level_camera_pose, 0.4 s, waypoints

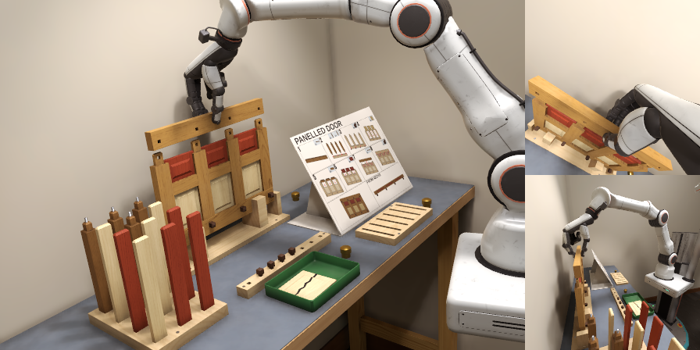R -163 248 1316, 1 100 -1, -76 1 65, 16, tips 21 47 177, 34 83 178, 9 84 178, -15 61 79, -31 59 73. Base. Camera 610, -3 30 95, 99 11 0
R459562579501600499424501565016t500500500i500500500m500500500r500500500l500500500 B500500500

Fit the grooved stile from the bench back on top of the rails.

R459563579500600500424500565001t503529489i497484494m499487494l501500501
